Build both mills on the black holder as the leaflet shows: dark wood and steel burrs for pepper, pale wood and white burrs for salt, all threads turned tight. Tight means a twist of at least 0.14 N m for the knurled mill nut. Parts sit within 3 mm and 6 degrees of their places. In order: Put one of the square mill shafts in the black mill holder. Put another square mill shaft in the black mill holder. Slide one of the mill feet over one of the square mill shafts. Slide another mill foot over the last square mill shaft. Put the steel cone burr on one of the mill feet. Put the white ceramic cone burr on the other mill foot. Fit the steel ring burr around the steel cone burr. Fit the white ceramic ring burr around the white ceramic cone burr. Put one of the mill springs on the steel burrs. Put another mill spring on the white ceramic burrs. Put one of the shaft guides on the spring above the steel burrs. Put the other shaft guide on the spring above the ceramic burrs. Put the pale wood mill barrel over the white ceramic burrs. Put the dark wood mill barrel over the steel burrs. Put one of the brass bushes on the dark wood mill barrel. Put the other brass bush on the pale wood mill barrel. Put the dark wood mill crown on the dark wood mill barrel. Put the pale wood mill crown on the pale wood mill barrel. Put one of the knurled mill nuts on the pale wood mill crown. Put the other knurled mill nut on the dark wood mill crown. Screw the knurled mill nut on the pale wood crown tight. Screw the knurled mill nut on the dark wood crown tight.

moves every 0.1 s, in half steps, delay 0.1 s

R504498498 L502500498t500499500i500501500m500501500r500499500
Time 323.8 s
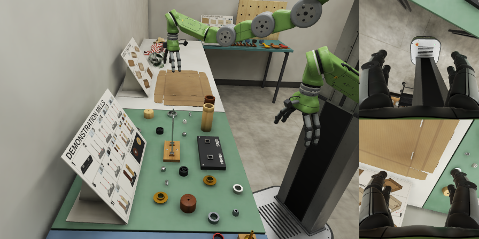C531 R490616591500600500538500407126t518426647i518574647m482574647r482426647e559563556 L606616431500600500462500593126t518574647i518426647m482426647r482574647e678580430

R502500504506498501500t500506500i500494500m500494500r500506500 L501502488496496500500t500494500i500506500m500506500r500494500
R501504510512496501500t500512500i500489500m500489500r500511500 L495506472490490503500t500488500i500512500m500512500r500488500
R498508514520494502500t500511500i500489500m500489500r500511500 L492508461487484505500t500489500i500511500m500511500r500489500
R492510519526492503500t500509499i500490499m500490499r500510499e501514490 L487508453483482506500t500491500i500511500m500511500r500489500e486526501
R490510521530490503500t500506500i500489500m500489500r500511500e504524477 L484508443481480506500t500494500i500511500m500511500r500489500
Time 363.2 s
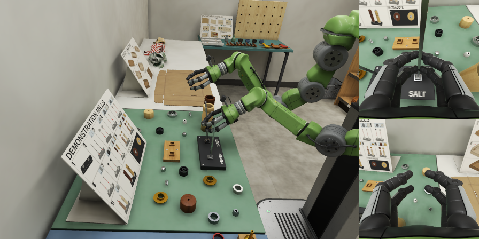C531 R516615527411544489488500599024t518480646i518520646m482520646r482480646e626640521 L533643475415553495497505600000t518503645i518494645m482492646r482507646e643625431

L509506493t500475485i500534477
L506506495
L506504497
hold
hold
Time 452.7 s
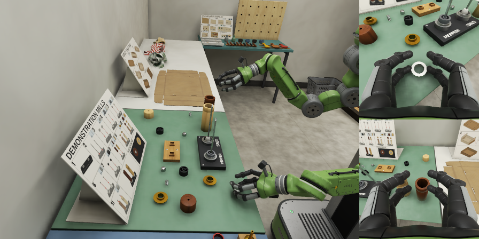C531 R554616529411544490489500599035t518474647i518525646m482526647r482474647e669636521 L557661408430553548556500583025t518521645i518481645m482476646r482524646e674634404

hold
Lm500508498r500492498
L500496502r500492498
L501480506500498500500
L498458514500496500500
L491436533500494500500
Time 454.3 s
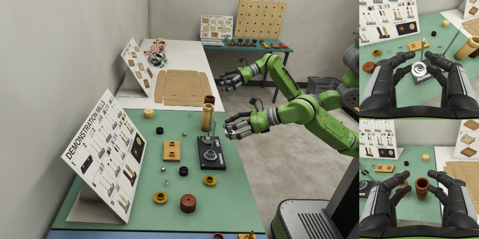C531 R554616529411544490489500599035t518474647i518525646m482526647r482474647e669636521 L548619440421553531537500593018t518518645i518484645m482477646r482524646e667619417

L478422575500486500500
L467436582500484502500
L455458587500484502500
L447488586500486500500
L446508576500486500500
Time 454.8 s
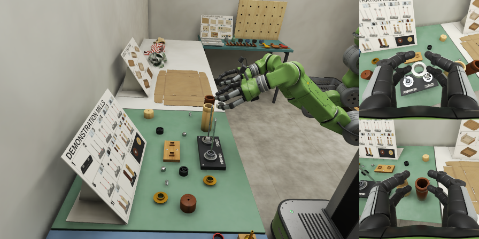C531 R554616529411544490489500599035t518474647i518525646m482526647r482474647e669636521 L539601461418553520523500597018t518518645i518484645m482477646r482524646e655607429

L456518557500490502500
L472516537500494502500
L488510515
hold
hold
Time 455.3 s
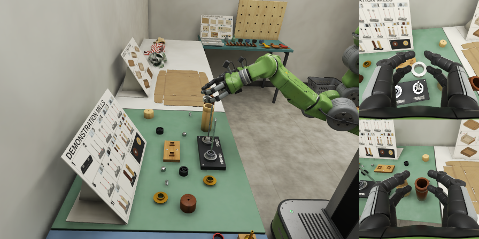C531 R554616529411544490489500599035t518474647i518525646m482526647r482474647e669636521 L529604475416553513515500599018t518518645i518484645m482477646r482524646e647601438

hold
hold
hold
L502500498
L502500496
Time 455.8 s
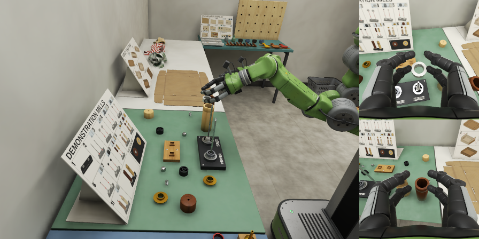C531 R554616529411544490489500599035t518474647i518525646m482526647r482474647e669636521 L529604475416553513516500599018t518518645i518484645m482477646r482524646e647601438

hold
hold
hold
L522502496500500502500
L540508494
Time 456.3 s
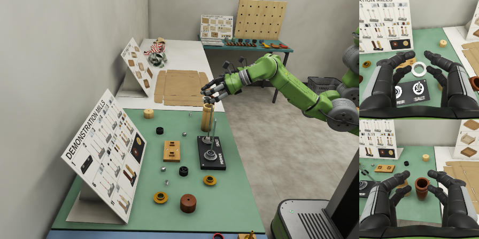C531 R554616529411544490489500599035t518474647i518525646m482526647r482474647e669636521 L529604474416553513516500599018t518518645i518484645m482477646r482524646e647601438

L538530494500500502500
L524552495
L512572497500500502500
L504576498
L502578498
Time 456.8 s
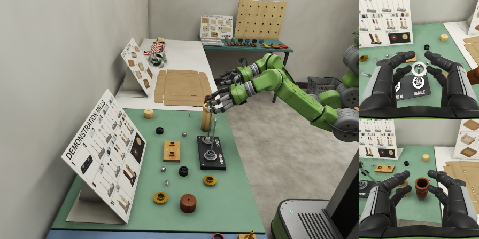C531 R554616529411544490489500599035t518474647i518525646m482526647r482474647e669636521 L535617474415552513516500599018t518518645i518484645m482477646r482524646e654610436

L502578498
L504580498
L504576498
L504576498
L502570498
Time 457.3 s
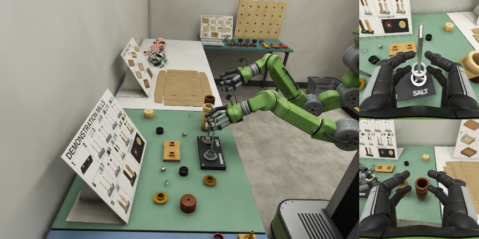C531 R554616529411544490489500599035t518474647i518525646m482526647r482474647e669636521 L535638473415552513516500599018t518518645i518484645m482477646r482524646e657619434

L502554500
L502536498
L504522500
L504518498
L502516498
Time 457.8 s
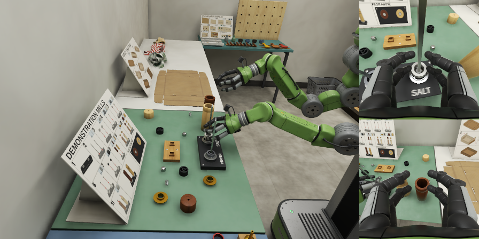C531 R554616529411544490489500599035t518474647i518525646m482526647r482474647e669636521 L535650474415551513516500599018t518518645i518484645m482477646r482524646e659624434

L502514498
L502508500t500503500i500496501m500504499r500497499
Lt500510501i500488502m500496500r500504500
L502498498t500514501i500483502m500490500r500509500
Lt500512501i500486501m500490500r500509500
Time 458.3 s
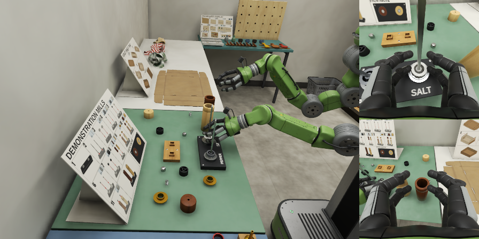C531 R554616529411544490489500599035t518474647i518525646m482526647r482474647e669636521 L535652474415551513516500599032t518525646i518477646m482475646r482526646e659625434

hold
Lt500502500m500497500
Lr500501500
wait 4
L502496500
hold
hold
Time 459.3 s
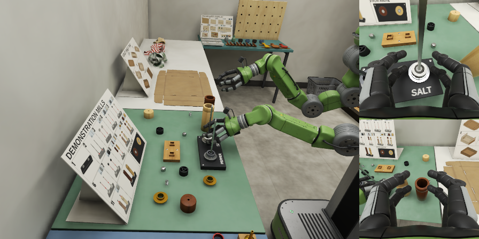C531 R554616529411544490489500599035t518474647i518525646m482526647r482474647e669636521 L535652473415551513516500599051t518533647i518466647m482466646r482534646e659625434

hold
L520488496
L539476492t500497500i500503500m500502500r500498500
L556466482t500492500i500508500m500508500r500492500
L567464469t500498500i500502500m500502500r500498500
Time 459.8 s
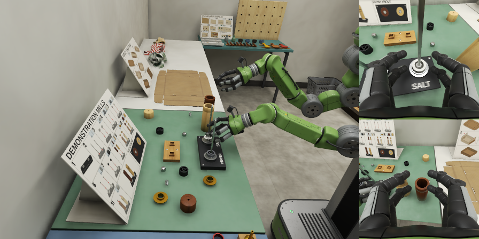C531 R554616529411544490489500599035t518474647i518525646m482526647r482474647e669636521 L540649473415551513516500599048t518532647i518468647m482467646r482533646e662626433

L568480444500502500500t500495499i500507499m500507499r500493499
L564498421500504500500t500498500i500502500m500502500r500498500
L558508405500506498500t500495500i500505500m500504500r500496500
L550510400500506498500t500496501i500504501m500504501r500496501
L521512395500506500500i500504500
